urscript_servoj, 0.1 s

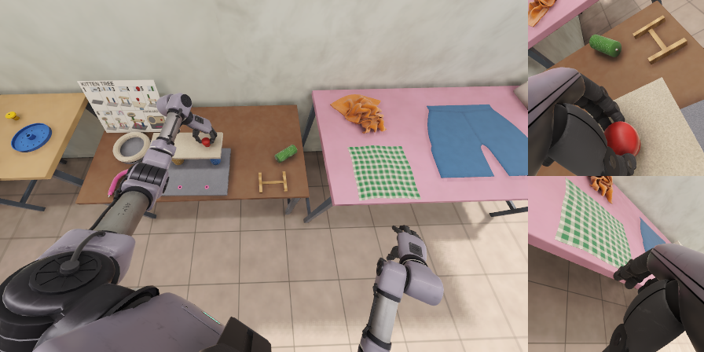R joints -8 20 112 5 -58 5, 469 -390 917, 16 -19 -97, 99 4 15, 96, tips 15 -12 123, 26 105 124, 5 106 125, -16 106 122, -40 102 103. L joints 34 35 56 55 -88 -68, 518 514 908, -15 10 -98, -61 78 17, 34, tips 16 -23 124, 23 -72 125, 5 -73 125, -12 -43 56, -28 -40 51. Torso joints 540. Base. Head 28 67. Camera 212 28 1629, 35 19 -92, 47 -88 0
servoj([-0.1385, 0.3486, 1.9518, 0.0864, -1.0115, 0.0874]) # right
rq_move(0) # right
set_thumb([0.015, -0.012, 0.123]) # right
set_index([0.026, 0.105, 0.124]) # right
set_middle([0.005, 0.106, 0.125]) # right
set_ring([-0.016, 0.106, 0.122]) # right
set_little([-0.040, 0.102, 0.103]) # right
servoj([0.5903, 0.6102, 0.9845, 0.9627, -1.5438, -1.1932]) # left
rq_move(164) # left
set_thumb([0.016, -0.023, 0.124]) # left
set_index([0.023, -0.072, 0.125]) # left
set_middle([0.005, -0.073, 0.125]) # left
set_ring([-0.012, -0.043, 0.056]) # left
set_little([-0.028, -0.040, 0.051]) # left
set_torso([0.540])
set_base([0.000, 0.000, 0.0000])
set_head([0.4896, 1.1625])

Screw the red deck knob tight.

servoj([-0.1385, 0.3499, 1.9525, 0.0885, -1.0122, 0.0881]) # right
servoj([0.7067, 0.5754, 0.8197, 0.9039, -1.6322, -1.4495]) # left
rq_move(203) # left
set_thumb([0.016, -0.041, 0.119]) # left
set_index([0.022, -0.063, 0.123]) # left
set_middle([0.005, -0.063, 0.122]) # left
set_little([-0.027, -0.040, 0.051]) # left
set_base([0.000, 0.000, 0.0001])
